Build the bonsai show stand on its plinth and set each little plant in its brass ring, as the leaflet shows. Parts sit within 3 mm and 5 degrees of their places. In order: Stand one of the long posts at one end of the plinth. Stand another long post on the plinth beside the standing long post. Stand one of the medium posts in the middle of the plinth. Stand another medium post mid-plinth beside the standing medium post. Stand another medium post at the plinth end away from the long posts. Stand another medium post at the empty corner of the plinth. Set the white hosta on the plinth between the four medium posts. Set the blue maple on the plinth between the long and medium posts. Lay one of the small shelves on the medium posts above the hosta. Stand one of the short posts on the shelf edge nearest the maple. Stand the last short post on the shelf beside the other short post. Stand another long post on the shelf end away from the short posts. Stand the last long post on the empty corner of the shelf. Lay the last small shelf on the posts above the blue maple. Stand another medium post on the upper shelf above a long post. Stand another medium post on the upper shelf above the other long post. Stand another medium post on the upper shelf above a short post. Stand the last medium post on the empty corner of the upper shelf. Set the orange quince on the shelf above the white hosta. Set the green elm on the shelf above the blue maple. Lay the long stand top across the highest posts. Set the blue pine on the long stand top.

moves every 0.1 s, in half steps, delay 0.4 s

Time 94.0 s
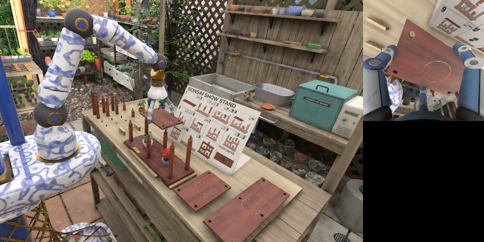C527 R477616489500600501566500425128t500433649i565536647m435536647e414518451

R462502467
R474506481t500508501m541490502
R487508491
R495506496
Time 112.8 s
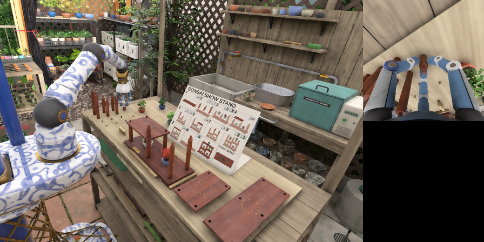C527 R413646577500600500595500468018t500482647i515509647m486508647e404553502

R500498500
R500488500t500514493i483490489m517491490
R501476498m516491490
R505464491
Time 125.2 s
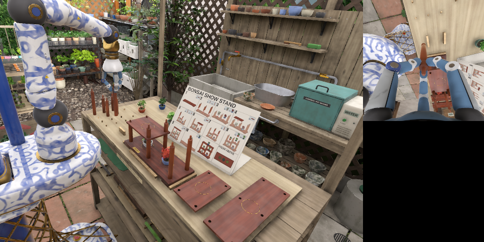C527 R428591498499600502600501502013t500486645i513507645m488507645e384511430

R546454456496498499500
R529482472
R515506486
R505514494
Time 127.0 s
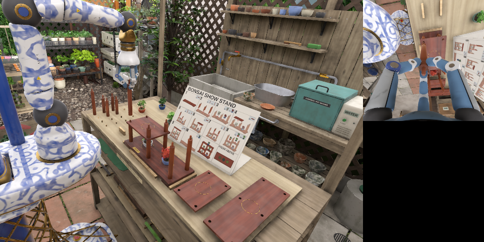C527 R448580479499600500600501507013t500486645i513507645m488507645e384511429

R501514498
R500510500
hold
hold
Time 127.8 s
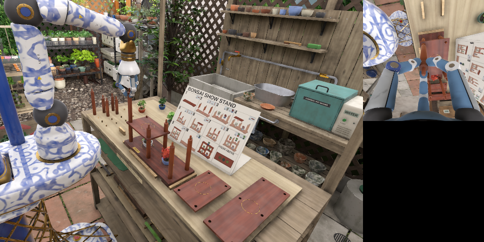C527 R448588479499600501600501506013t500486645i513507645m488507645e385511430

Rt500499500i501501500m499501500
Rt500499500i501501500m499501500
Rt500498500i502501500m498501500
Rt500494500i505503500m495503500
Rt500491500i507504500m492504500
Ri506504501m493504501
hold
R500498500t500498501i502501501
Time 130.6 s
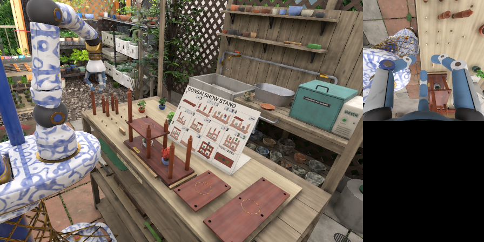C527 R394601523500600499599500516037t500474647i523514647m478513646e391512444

R456526563503498500500
R480530533
R495526512
R500516503
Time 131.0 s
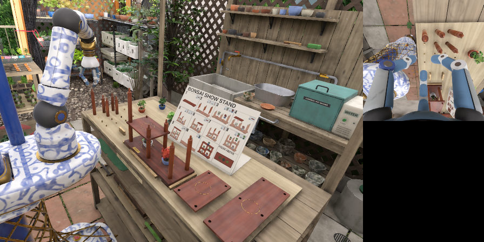C527 R378602545500600499598500519037t500474647i523514647m478513646e398519466

R502508501
hold
hold
R500500500
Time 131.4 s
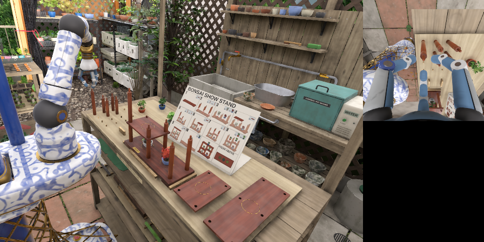C527 R374608551500600500598500519037t500474647i523514647m478513646e397524476

Rt500502500i499499500m501500500
R500508500t500504499i497498499m503498499
R501520498t500502500i499499500m500500501
R501530498t500502500i498499500m501499500
R501536498t500506498i492496497m507496497e511510512
R501536498t500504500i497499500m503498500e511510512
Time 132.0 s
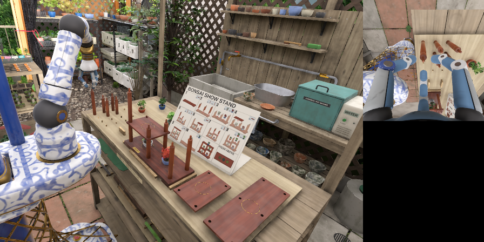C527 R374609551500600501598500519034t500475647i522513646m479513646e397525476

R500534500t500504501i494497501m506496501
R500524500t500503501i499499502m501499502
R500514500t500505500i497498500m503498500
Rt500502499
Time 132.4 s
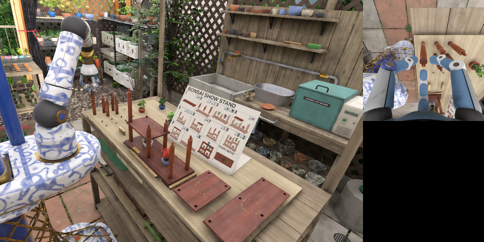C527 R374616551500600500598500519023t500480646i517510645m483510645e399526478

Rt500507497i490494495m510494495
Rt500502500i497498500m503498500
Rt500505498i494496497m506497497
Rt500511494i486493492m514493492
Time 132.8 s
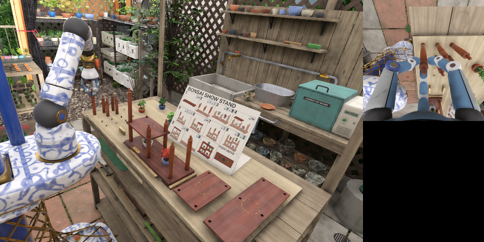C527 R374620551500600500598500519018t500484646i515509646m485509646e399527480

R498492499t500515492i481489488m519490488
R500480500i482490489m517490489
R507470495500498500500i481490488m518489488
R518466489
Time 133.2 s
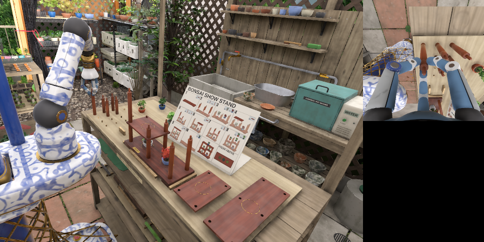C527 R374620551500600500598500519014t500486646i514508646m487508646e399527479

R539458473t500514492
R562448459499498502500
R583442447499496502500
R594442441498496499500
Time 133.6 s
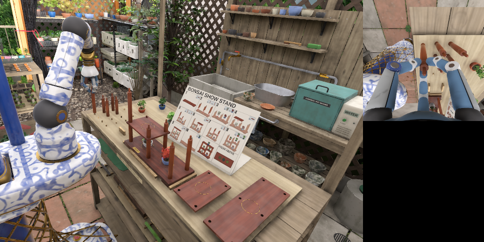C527 R376614550500600501598500520013t500486645i513507645m487507645e399525477

R600448436498496499500
R603456433498496499500
R607466431497496500500
R610474431497496500500
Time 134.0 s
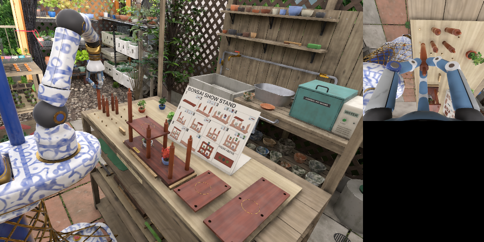C527 R391603540500600501597500522013t500487645i513508645m487507645e401518462

R611482430498496499500
R611488430498496499500m519490488
R608482430498496499500
R608474430498496499500
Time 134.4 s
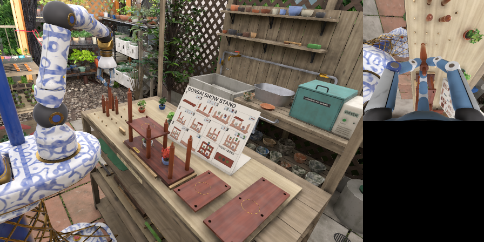C527 R413596527499600501597501525013t500487645i513508645m487507645e398514449

R604460431498496499500
R602450434498496499500
R598440439497496497500
R592434442497496497500
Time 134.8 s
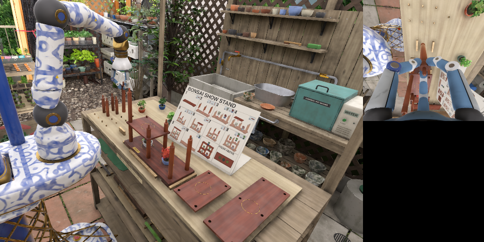C527 R436592512499600501596500528013t500487645i513508645m487507645e397512442

R577438450497496500500
R561450460
R541476474
R519502487
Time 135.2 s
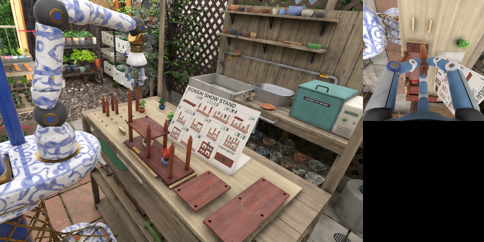C527 R456580499500600501595500531013t500487645i513508645m487507645e400512441

R507512495
R503510497
R501506498t500514493i480490488
R500504500
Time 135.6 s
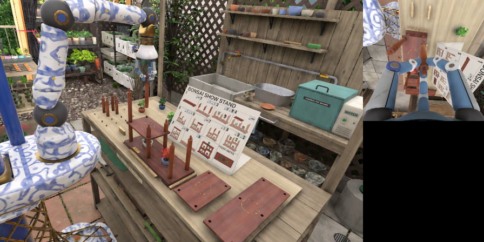C527 R465574493499600500595501532013t500487645i513508645m487507645e404513441

hold
hold
R495506503501500498500
R492516506503500497500
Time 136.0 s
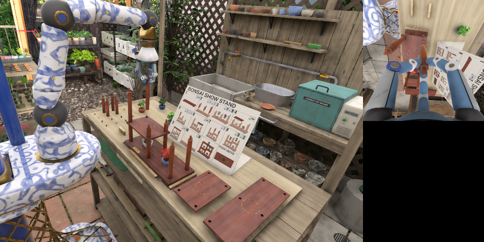C527 R466576493499600500595500532013t500487645i513508645m487507645e404513441

R489530506
R492538506503498497500
R497536503
R501528498
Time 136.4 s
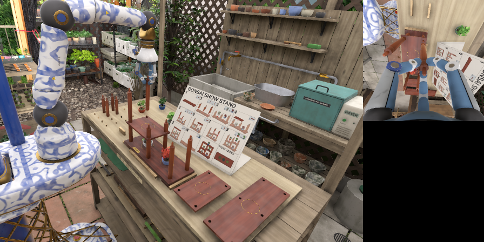C527 R465577494501600501595499532013t500487645i513508645m487507645e403513441

R504522495
R504518495
R501518498
R502520501i481489488m519489488
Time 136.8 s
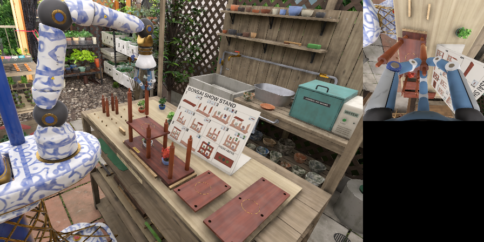C527 R464585494502600502594498533013t500487645i513508645m487507645e402513440

R502520501
R500518500
hold
Ri479493488m521492488
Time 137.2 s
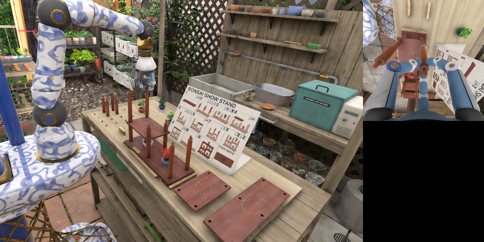C527 R464586494502600502594497533012t500487645i513507645m487507645e402513440

hold
R500500500
R500488500
R503472500
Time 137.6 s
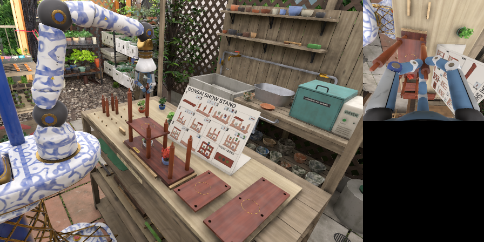C527 R464587494502600502594497533011t500490644i514505645m485506645e402513440

R504460498499500502500t500510494i479494488m523492487
R507462495497502503500
R508470497
R507480498499500502500t500510495i478495488
R504488498
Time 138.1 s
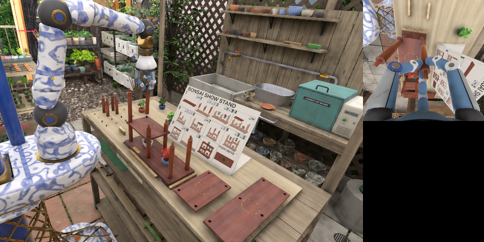C527 R465582494502600502594498533011t500490644i514505645m485506645e402513440

R503494500
hold
hold
hold
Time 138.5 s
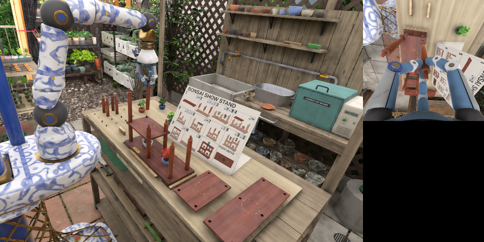C527 R466577493500600501595499533011t500490644i513506645m485507645e404513441

R493508502498500499500t500509495i478496488m524493487
R486516504500500497500
R482528506500500494500
R485538503500500494500
R494538500t500508496
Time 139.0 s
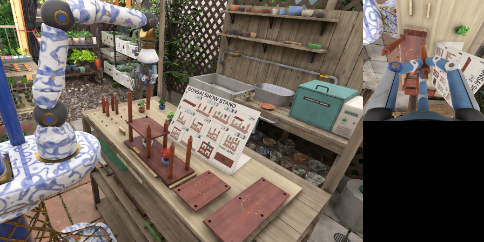C527 R466577493501600501595499533011t500490644i513506645m485507645e403513441

R503532497t500507496i478496488
R504524495
R503518497
R500514500
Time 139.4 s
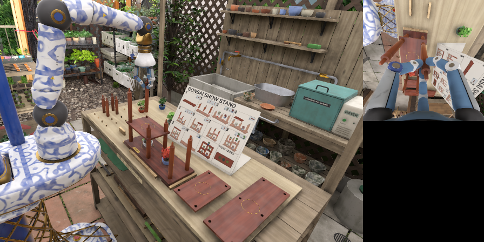C527 R463584494504600500594496533011t500490644i513506645m485507646e401513440

R500510500t500506497
Ri478497488m524493486
hold
Ri477497488
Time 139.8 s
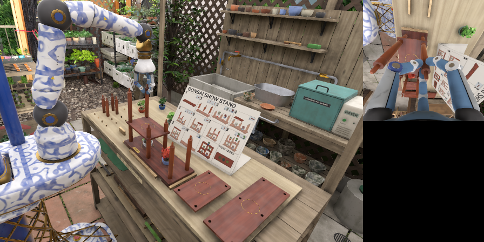C527 R464589494504600500595496532011t500490644i513506645m485507646e402513440

R500502500
Rt500504498i484494492m518493490
R500500500t500501499i494499497m507498497
R500498500t500499500i500501500m500501500
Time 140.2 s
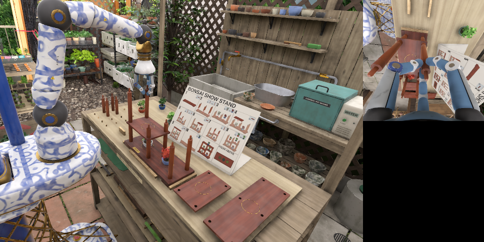C527 R464589494504600500595496532012t500490644i513507645m485507646e402513440

Rt500499500i501501500m499501500
Rt500498500i501501500m499501500
Rt500498500i501501500m499501500
Rt500493501i505504500m496503500
Rt500489501i508506500m493506500
Rt500489501i507505501m494505500
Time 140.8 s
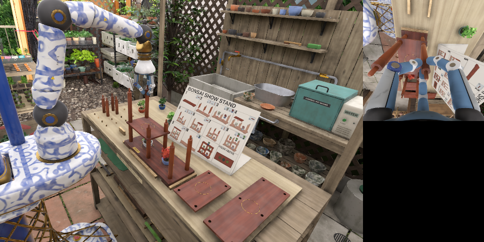C527 R464589494504600500595496532016t500488644i515507645m483508646e402513440

Rt500492501i504503501m497503500
R500498500t500496501
R500488500
R501478498t500496500i503502500m497502500
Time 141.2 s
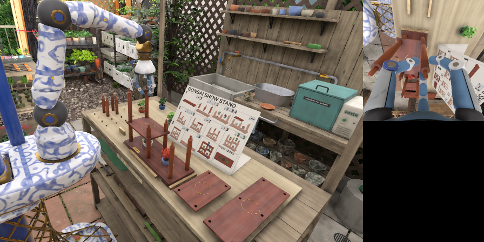C527 R464589494504600500595496532032t500478645i522512646m477513646e402513440

R510476495t500490500i508505500m493504500
R523480488500498500500t500485500i512507500m488507500
R552492471500494500500t500483500i515509500m485509500
R577502453500492500500t500482500i516509500m484509500
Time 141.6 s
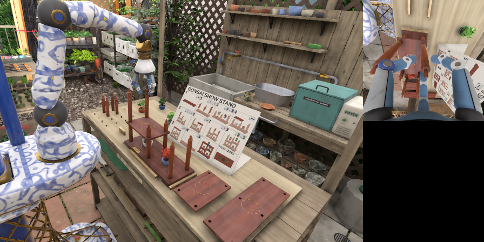C527 R464588494504600500595496532037t500474646i523513646m477513646e401513440

R597506433499492502500t500482500i517510500m483510500
R602506422499490502500t500482500i517510500m483510500
R598506411500488500500t500482500i517510500m483510500e557516486
R591506401498488499500t500485500i516510500m484509500e554516478
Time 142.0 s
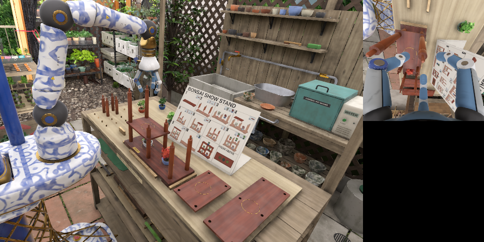C527 R474585488504600500593496536074t500454646i538522646m462522646e406514441

R582504393498488499500t500483500i516509500m484509500
R574502390499488502500t500484499i516509498m484509498
R568500384499488502500
R561500381497488500500t500494499i505503498m495503498
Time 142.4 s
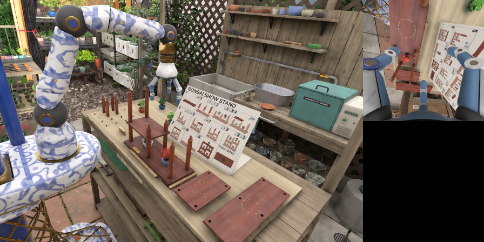C527 R494586470503600501590497543120t500432647i559534647m441534647e418517438

R558500378498488499500t500496498
R556502380500488500500
R556508380499488502500t500499499
R557518382499488502500
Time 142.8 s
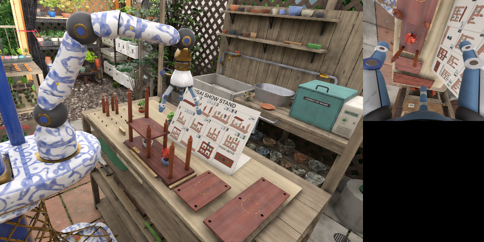C527 R509586446501600501586499551142t500416646i574543645m426543645e428521433

R552540391497488500500
R547566400497488500500
R537594424497490500500
R526614448498494499500
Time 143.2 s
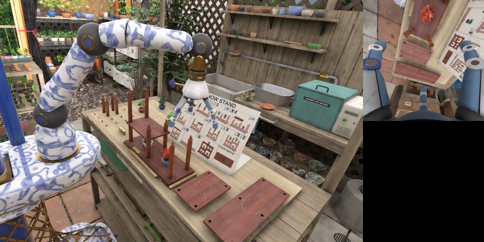C527 R521588421500600501581499559142t500414644i574543645m426543645e440529424

R512626474498496499500
R504630490498496499500
R500624500
R500610503500498500500
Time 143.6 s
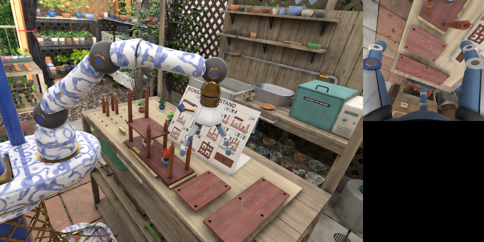C527 R529606405500600500577500564142t500414644i574543645m426543645e449539417

R500580503
R499550502
R499526502
R499514502
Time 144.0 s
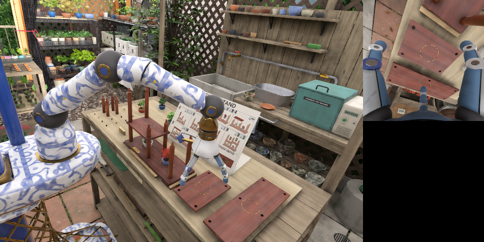C527 R530631403499600500575500566142t500414644i574543645m426543645e453545415

R500506500
hold
hold
hold
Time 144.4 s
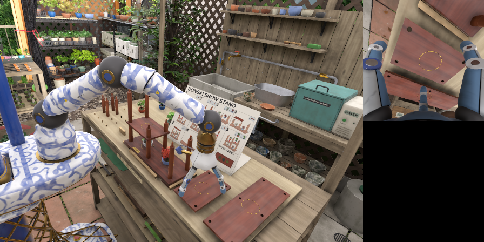C527 R529639403499600500575500566142t500414644i574543645m426543645e455547415

R498508499
R498516496
R498524496
R500528497t500505503i497498502m503498502
R498530499t500510502i492496502m508496502
